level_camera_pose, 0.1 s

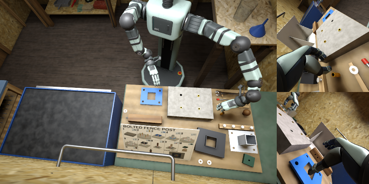R 38 1005 499, 15 79 -59, 20 -61 -76, 81, tips 13 -10 103, 18 89 104, 3 90 105, -11 90 102. L 449 1025 300, 0 100 1, 97 0 22, 30, tips 13 -18 104, 19 -60 105, 5 -60 105, -8 -34 56. Base. Camera 1136, -8 92 39, 100 9 0
R509751375515579441520439424081t500500500i500500500m500500500r500500500 L612756325500600501597500522030t500500500i500500500m500500500r500500500 B500500500

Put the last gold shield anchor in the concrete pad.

L617756321500600501594500535030
